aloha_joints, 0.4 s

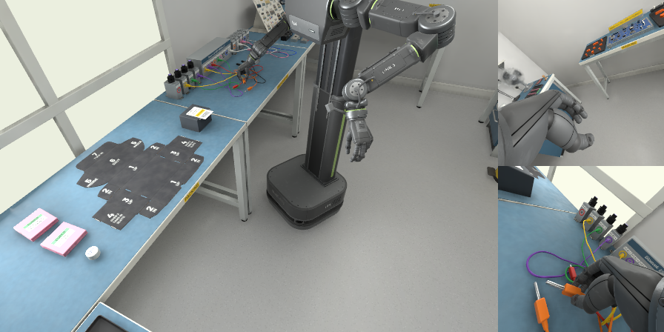R joints -59 29 15 117 -3 -34 65, 198 -414 847, 5 7 -100, 79 -61 0, 8, tips 11 29 104, 21 48 106, 5 50 105, -8 34 48, -18 34 43. L joints 58 99 -89 113 39 -63 112, 360 559 1032, 8 -2 -100, -29 -96 0, 26, tips 13 -20 104, 20 -59 106, 5 -59 105, -8 -34 56, -18 -33 50. Torso joints 882. Base. Camera 1002 1028 1677, -36 -64 -68, -85 52 -4
[1.017, 1.727, -1.545, 1.978, 0.686, -1.099, 1.955, 0.32, 0.013, -0.020, 0.104, 0.020, -0.059, 0.106, 0.005, -0.059, 0.105, -0.008, -0.034, 0.056, -0.018, -0.033, 0.050, -1.028, 0.514, 0.265, 2.039, -0.047, -0.591, 1.136, 0.10, 0.011, 0.029, 0.104, 0.021, 0.048, 0.106, 0.005, 0.050, 0.105, -0.008, 0.034, 0.048, -0.018, 0.034, 0.043, 0.882, 0.000, 0.000, 0.000]

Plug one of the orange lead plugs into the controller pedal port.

[1.017, 1.728, -1.544, 1.979, 0.687, -1.100, 1.953, 0.32, 0.013, -0.020, 0.104, 0.020, -0.059, 0.106, 0.005, -0.059, 0.105, -0.008, -0.034, 0.056, -0.018, -0.033, 0.050, -0.955, 0.385, 0.341, 2.154, -0.075, -0.892, 1.247, 0.00, 0.015, 0.050, 0.096, 0.018, 0.036, 0.101, 0.004, 0.041, 0.101, -0.008, 0.036, 0.047, -0.018, 0.034, 0.043, 0.882, 0.000, 0.000, 0.000]
